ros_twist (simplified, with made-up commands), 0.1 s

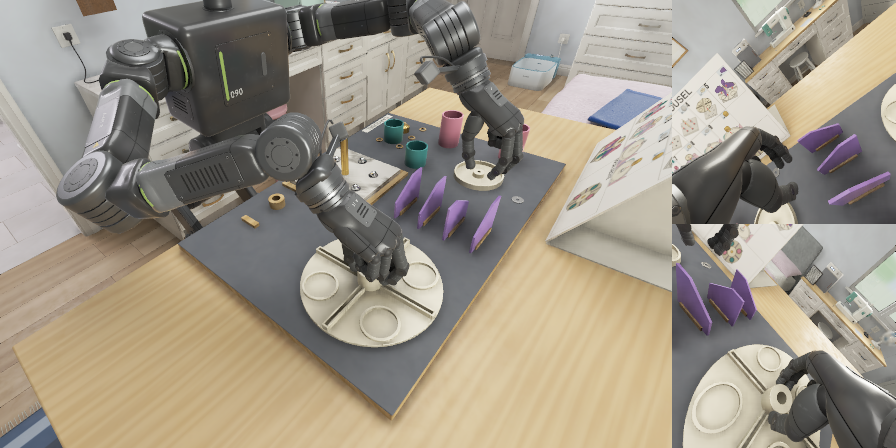R 630 -202 932, 0 0 -100, 96 27 0, 33, tips 15 20 124, 24 68 126, 6 68 125, -10 41 65, -21 40 59. L 671 70 989, -1 0 -100, -100 0 1, 26, tips 15 -26 125, 24 -67 126, 6 -67 125, -10 -40 66, -21 -39 59. Base. Camera 839 -500 1341, -51 55 -66, 76 65 -5

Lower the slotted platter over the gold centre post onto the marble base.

right_twist: {linear: {x: -0.077, y: 0.068, z: 0.169}, angular: {x: 0.00, y: 0.00, z: 0.00}}
right_gripper: {position: 0.017}
right_thumb: {thumb_x: -0.001, thumb_y: -0.014, thumb_z: 0.006}
right_index: {index_x: 0.000, index_y: 0.000, index_z: 0.000}
right_middle: {middle_x: 0.000, middle_y: 0.000, middle_z: 0.000}
right_ring: {ring_x: 0.000, ring_y: 0.000, ring_z: -0.009}
right_little: {little_x: 0.006, little_y: 0.000, little_z: -0.013}
left_twist: {linear: {x: 0.000, y: 0.000, z: 0.000}, angular: {x: -0.03, y: -0.03, z: 0.01}}
left_gripper: {position: 0.027}
left_thumb: {thumb_x: 0.000, thumb_y: 0.000, thumb_z: 0.000}
left_index: {index_x: 0.000, index_y: 0.000, index_z: 0.000}
left_middle: {middle_x: 0.000, middle_y: 0.000, middle_z: 0.000}
left_ring: {ring_x: 0.000, ring_y: 0.000, ring_z: 0.000}
left_little: {little_x: 0.000, little_y: 0.000, little_z: 0.000}
cmd_vel: {linear: {x: 0.000, y: 0.000}, angular: {z: 0.00}}
